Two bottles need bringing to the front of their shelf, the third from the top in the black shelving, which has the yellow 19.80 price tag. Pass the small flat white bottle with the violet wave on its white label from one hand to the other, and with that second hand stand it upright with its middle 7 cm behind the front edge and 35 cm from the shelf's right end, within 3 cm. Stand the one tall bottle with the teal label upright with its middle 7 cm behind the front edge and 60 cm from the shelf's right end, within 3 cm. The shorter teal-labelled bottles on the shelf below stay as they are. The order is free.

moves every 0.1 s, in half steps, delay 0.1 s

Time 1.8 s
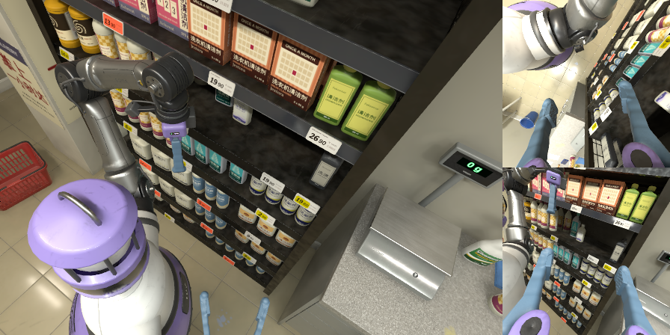C555 R511654281507507600600500493100e530714183 L473648361500600500480500598100e413632397

hold
L500502500499498498500
L503504501500494496500e501506509
L505506501499488491500e502510520
L511510503496480486500e499516526
L513514506495474484500e497520530
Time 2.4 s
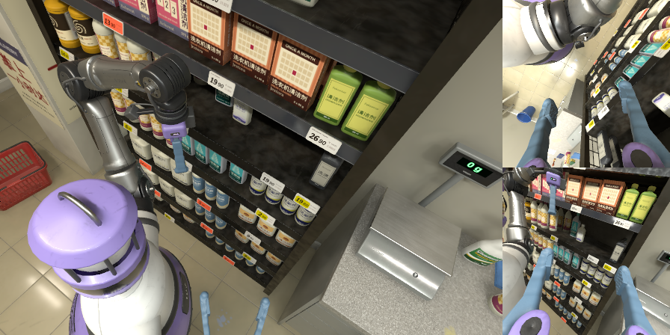C555 R511654281507507600600500493100e530714183 L474649361505600500473502596100e413633399

L511514507496472481500e488522523
L512514509495470480500
L511514510493468481500
L510516513493468481500
L510516517493470481500
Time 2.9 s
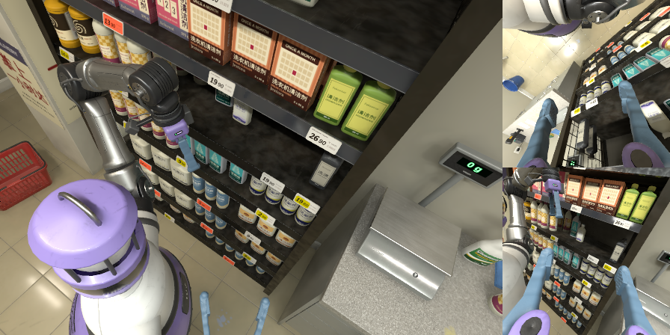C555 R511654281507507600600500493100e530714183 L477653363521598499451512586100e409638405

L509516520493470483500
L508516521491468484500
L508516521491468484500
L507516524491468484500
L506516526491468484500
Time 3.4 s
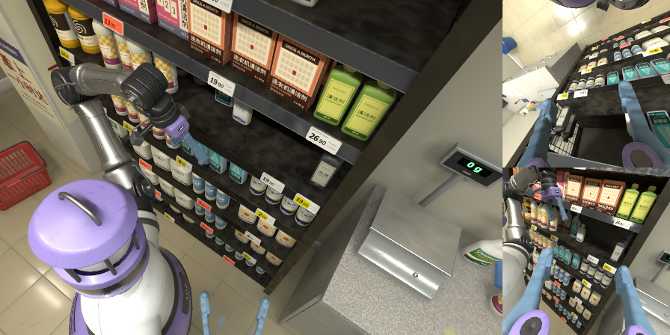C555 R511654281507507600600500493100e530714183 L480658369539592500429529564100e401645408

L506516531489468485500
L506516534489468485500e473532509
L506518534489468485500e472532507
L505518536489468485500e476532510
L506518538489468485500
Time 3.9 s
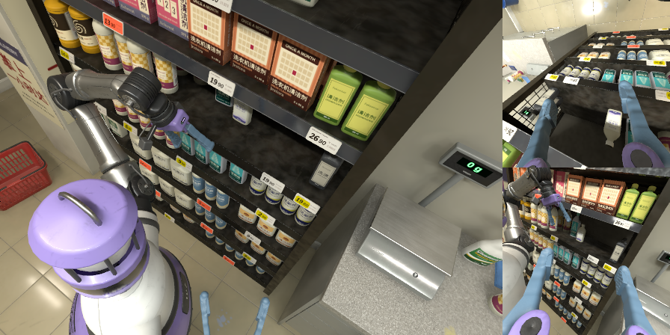C555 R511654281507507600600500493100e530714183 L481663378551586505419546536100e394654411

L505518541489468485500
L506518543489468485500
L506518543486470485500
L507518544486470485500
L508520546487468486500e480532502
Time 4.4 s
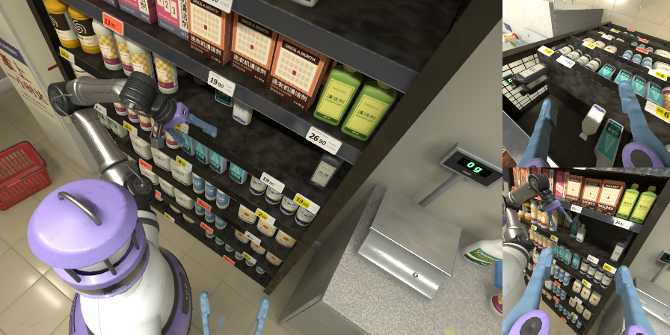C555 R511654281507507600600500493100e530714183 L483667388559580511420559508100e389664414

L508520546487468486500e477530497
L508520546488470484500e477532497
L509520548488470484500e479530496
L509520548485470483500e480528493
L511520547485470483500e480522489
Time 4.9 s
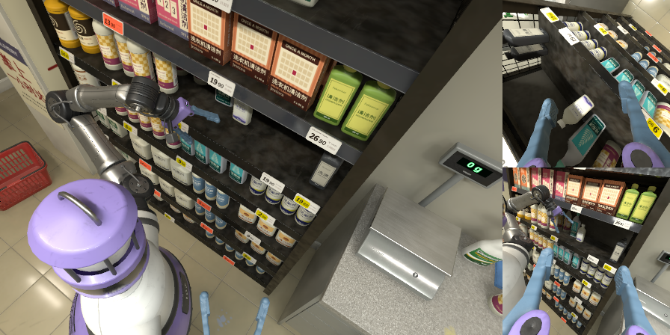C555 R511654281507507600600500493100e530714183 L486673401566572519431569478100e384673415

L514520548485470483500e479516487
L513520546485472483500
L513520546485472483500
L515520545484472481500
R501502506 L515520542484472481500
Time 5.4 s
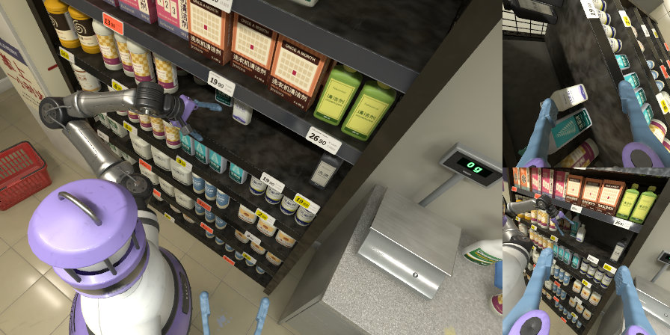C555 R511654281507507600600500493100e530714183 L490679416572563529456573448100e379678411

R504504519 L515520542484472481500
R507508540500498500500 L517520541484474481500
R511514563497496499500 L518520538483474482492
R517520580 L518520536482472481500
R518522591498496501500 L520520535482474481500
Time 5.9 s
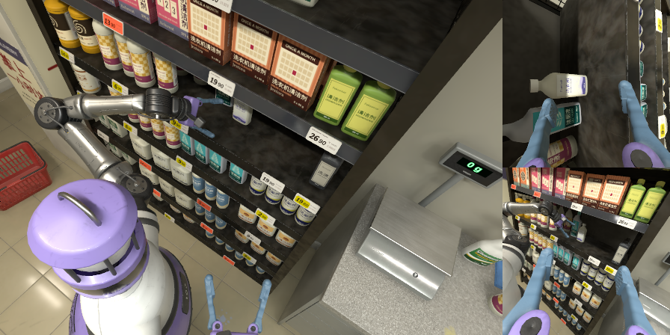C555 R513656289505508600600500495100e534712189 L494684426574556537482570431100e377678409

R519522596497496499500 L518518531482474481500
R520522597497496499486 L518518531482474481500
R520522597498496501500 L518516527484474481500
R520522597498498501470 L517516525484474481500
R520522597497498499500 L518516522482472481500
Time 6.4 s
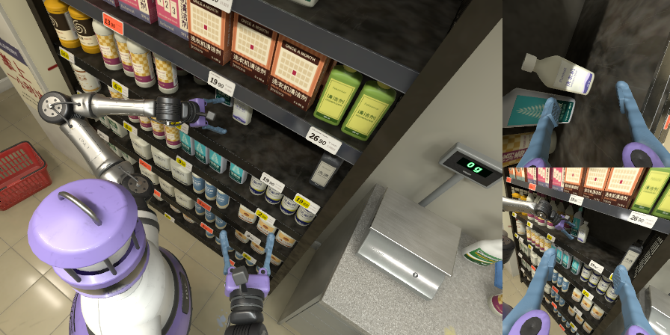C555 R518662318500510599600500499081e543711209 L499690435573549548516556419092e380675411

R518522598497496499495 L518516519482472481500
R520522597497496499500 L517514518482474481500
R522522598497496499500 L516514516483474482500
R520522597498496501500 L515514514483472482500
R520524597498498501500 L516514512483472482500
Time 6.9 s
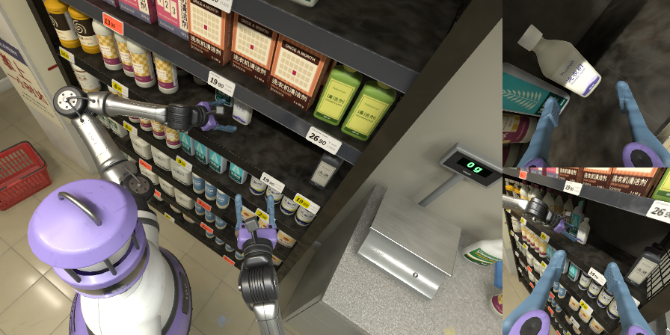C555 R523668345496514599600500504065e546712230 L504694440567546558545536419092e387676419

R521522599498498501500 L516512507483472482500
R521522599497496499500 L515510505483472482500
R521522596497496499500 L513510506484470484500
R521522596498496501500 L512510505484470484500
R521520592 L512510500486472485500
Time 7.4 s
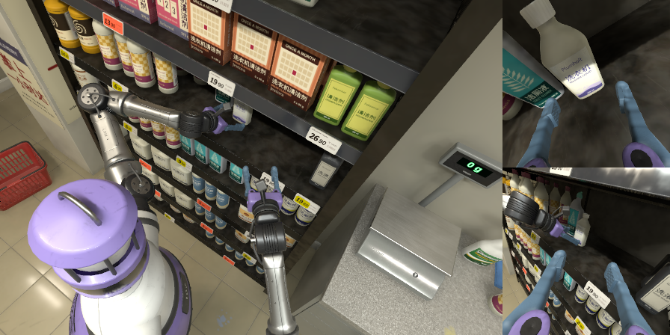C555 R528675372492516598600500508065e544711251 L508697442557546568571514431092e399680428

R519520584498498501500 L508506498487474486500
R514514564 L505504497489480490500
R509508539500500500500 L503504498494486494500
R507502519500500500500 L503500498498492497500
R505500509
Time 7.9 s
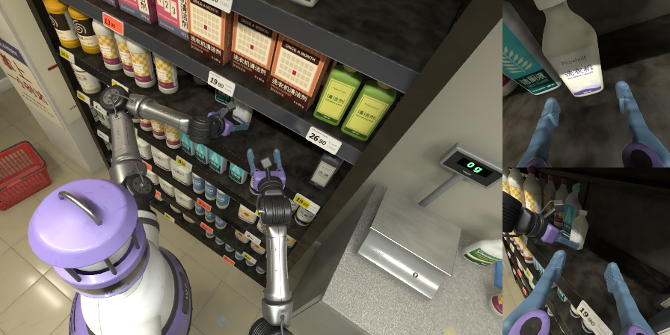C555 R532679390490518598600500510065e539709266 L510698442549547574583501445092e412687435

R502500503
L500502500
hold
L500500500
hold
L501500502502500499500
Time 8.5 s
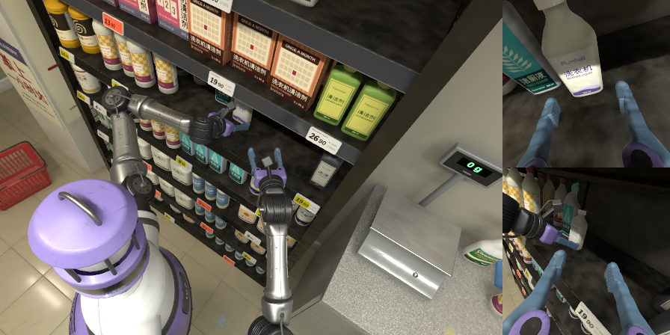C555 R532679391490517598600500510065e538708267 L510698442548547574584500445092e413688436

L502502503503500498500
L505504509507500496500
L506506515511500491500
L511508523513500490500
L521508536512500493500
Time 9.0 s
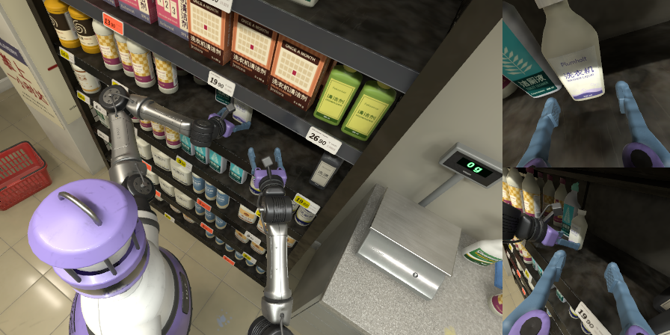C555 R532679391490517598600500510065e538708267 L511700445550540577584500445092e412687435

L528508544509500495500
L531506545
L523502535
L515502521
L507502512
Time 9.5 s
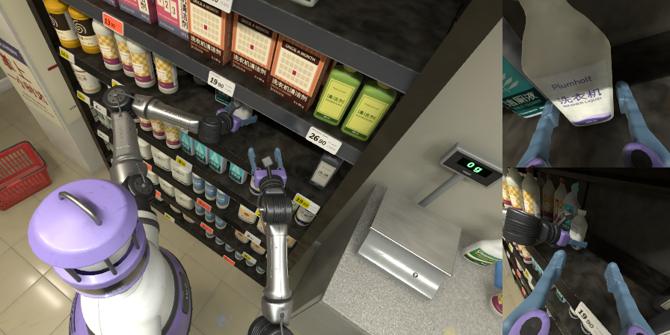C555 R532679391491517598600500510065e538708267 L518701455551534579584500445092e414688436

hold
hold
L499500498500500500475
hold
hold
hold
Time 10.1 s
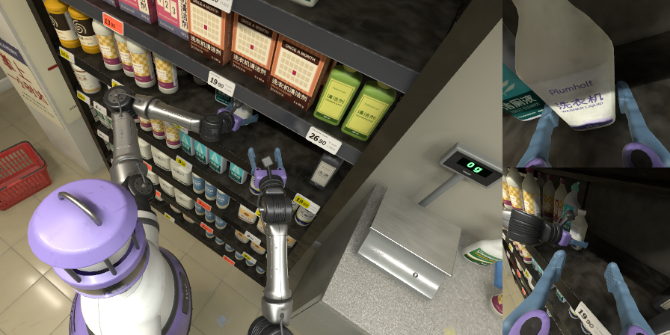C555 R532679391491517598600500510065e538708267 L519701456551534579584500445092e414688436

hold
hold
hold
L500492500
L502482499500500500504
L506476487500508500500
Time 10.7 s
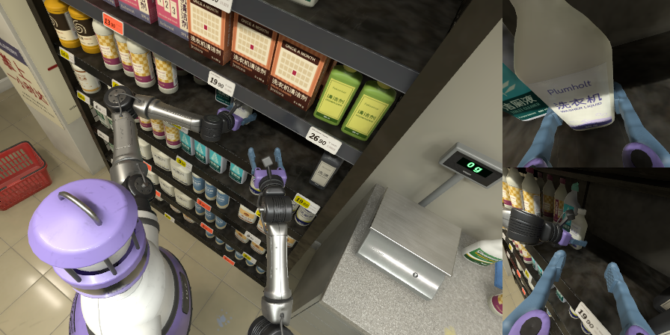C555 R532679391490517598600500510065e538708267 L519700456551534579584500445074e414688436

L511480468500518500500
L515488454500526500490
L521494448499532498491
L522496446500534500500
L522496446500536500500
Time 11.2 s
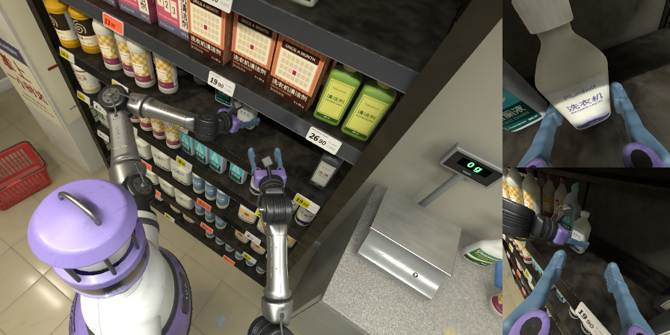C555 R532679391490517598600500510065e538708267 L523697446567534566570500429076e411686435

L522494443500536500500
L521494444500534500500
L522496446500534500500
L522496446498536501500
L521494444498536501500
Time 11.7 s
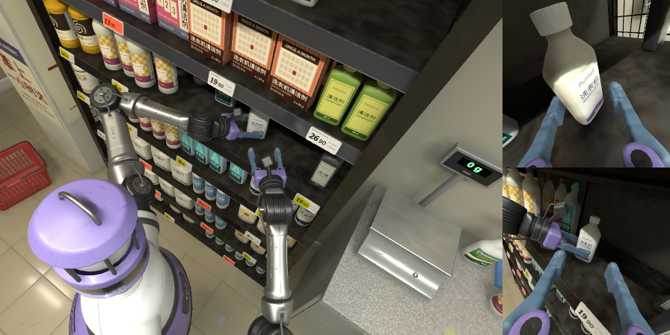C555 R532679391490517598600500510065e538708267 L529695431585534541543501410067e406683432

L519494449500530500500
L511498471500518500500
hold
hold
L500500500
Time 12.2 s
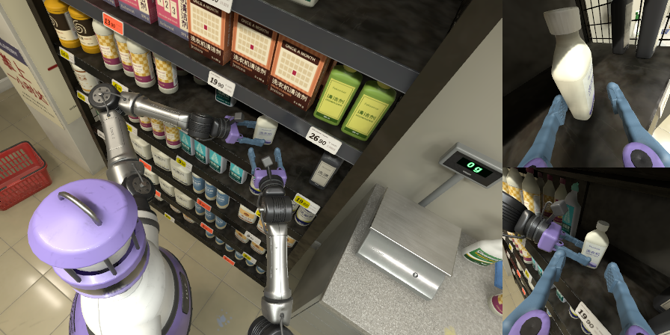C555 R532679391490517598600500510065e538708267 L532694422591535525526500404067e405683432

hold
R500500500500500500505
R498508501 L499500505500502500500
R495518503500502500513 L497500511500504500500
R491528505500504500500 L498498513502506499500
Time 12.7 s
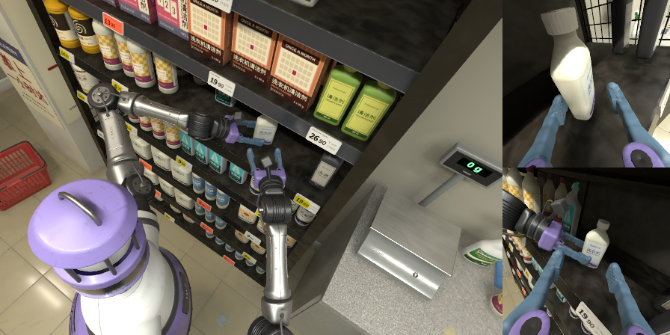C555 R532680391491517598600500509075e538709267 L531694423591535524525500403067e405682432

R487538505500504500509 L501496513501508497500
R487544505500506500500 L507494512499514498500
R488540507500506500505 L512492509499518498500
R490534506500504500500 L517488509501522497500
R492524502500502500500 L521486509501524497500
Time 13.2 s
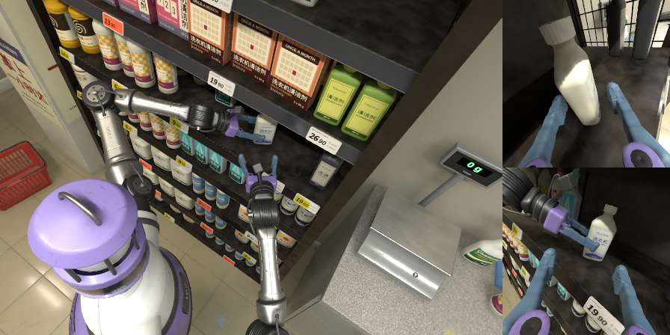C555 R529690392496517598600500504092e537715266 L533693426594533512513500401067e402679430

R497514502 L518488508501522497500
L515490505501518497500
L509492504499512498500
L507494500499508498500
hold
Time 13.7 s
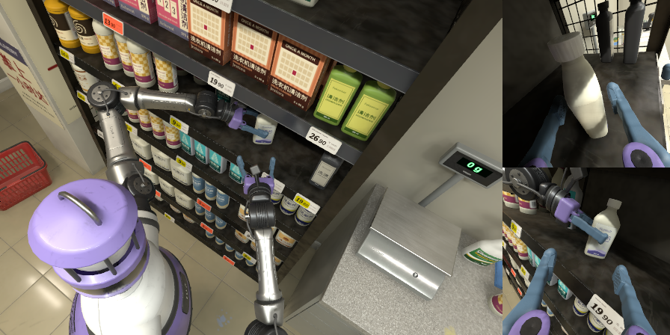C555 R528693393496517598600500504092e537717266 L537690428595531497497500400067e405681431

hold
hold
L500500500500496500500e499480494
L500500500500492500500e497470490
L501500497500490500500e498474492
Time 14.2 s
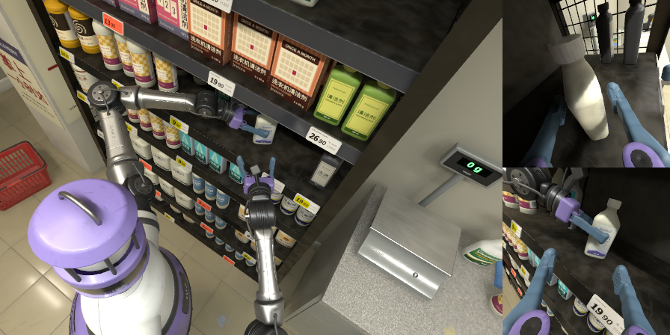C555 R528693393496517598600500504092e537717266 L537690428595531497497500400067e405680431

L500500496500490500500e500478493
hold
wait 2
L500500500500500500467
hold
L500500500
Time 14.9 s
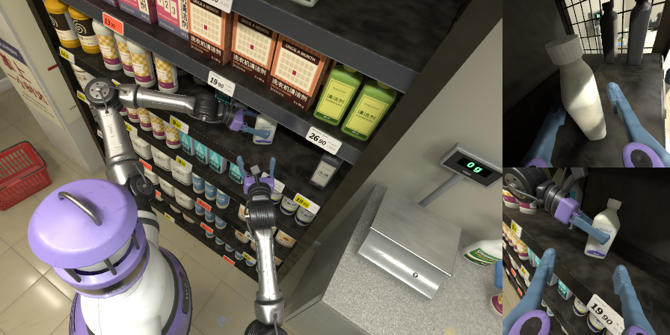C555 R528693393496517598600500504092e537717266 L537690427595531503503500400067e405676430

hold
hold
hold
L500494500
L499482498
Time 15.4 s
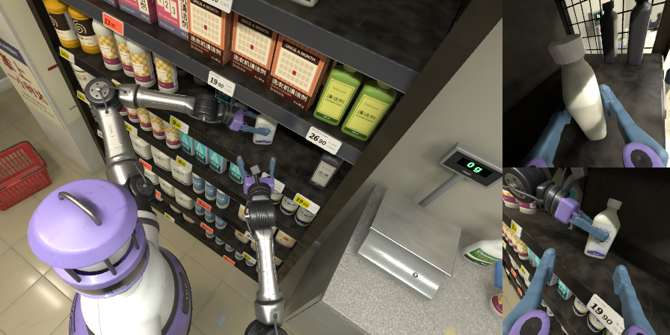C555 R528693393496517598600500504092e537717266 L537690427595531503503500400041e405676430

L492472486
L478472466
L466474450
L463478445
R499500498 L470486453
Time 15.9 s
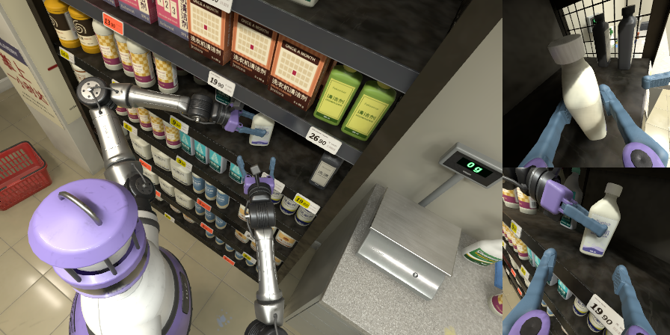C555 R528693393496517598600500504092e537717266 L533684421595531503503500400041e401673427

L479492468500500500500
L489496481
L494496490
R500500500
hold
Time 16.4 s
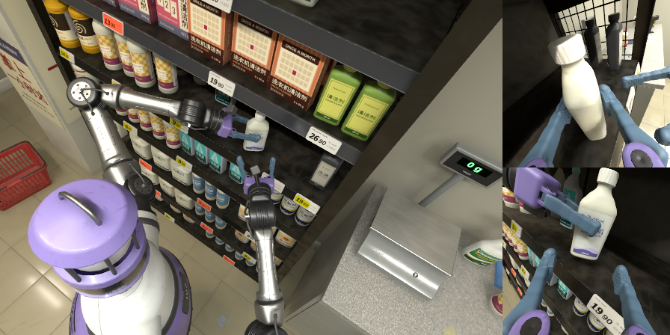C555 R528693393496517598600500504092e537717266 L528682413595531503503500400041e397670423

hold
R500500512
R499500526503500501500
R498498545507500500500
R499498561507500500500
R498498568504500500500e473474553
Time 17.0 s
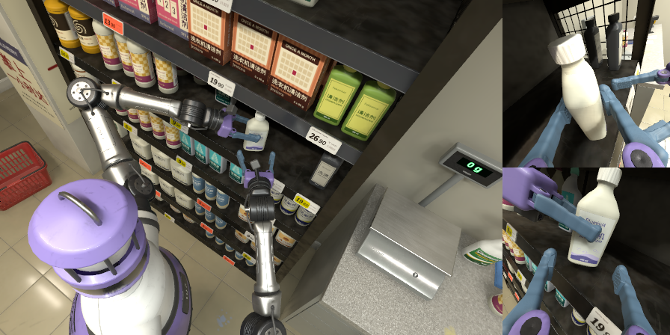C555 R528693400496514599600500504092e535717271 L528682413595531503503500400041e397670423

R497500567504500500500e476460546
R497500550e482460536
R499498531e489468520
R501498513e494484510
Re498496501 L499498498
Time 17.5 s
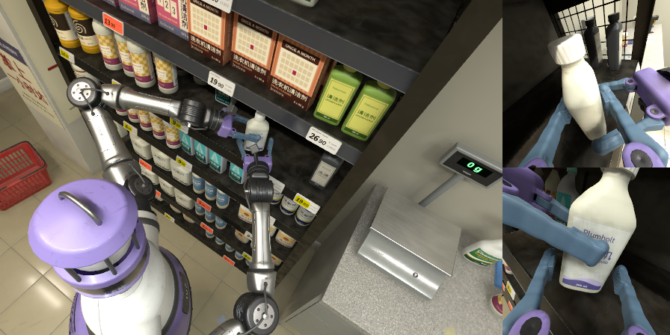C555 R528693414496512599600500504092e529708282 L528682413595531503503500400041e397670423

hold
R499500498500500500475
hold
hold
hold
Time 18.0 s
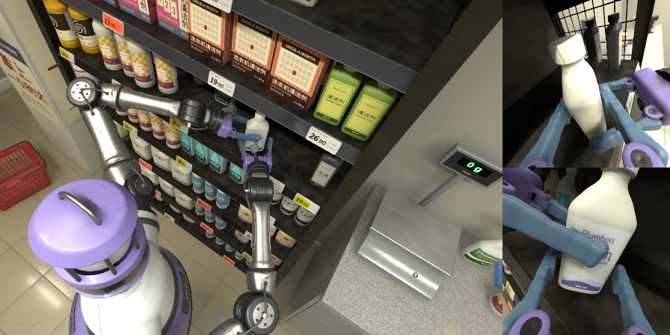C555 R528693414496512599600500504078e529707282 L528682413595531503503500400041e397670423

hold
hold
L500500500500500500527
hold
R500498500
hold
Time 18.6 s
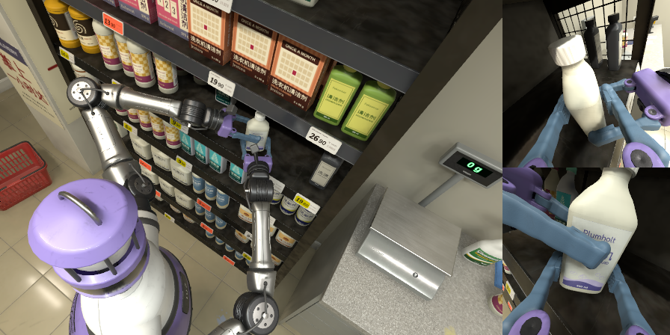C555 R528693414496512599600500504070e529707282 L528682413595531503503500400060e397670423

hold
hold
L497500499
L486500499
L468500498
L441500497
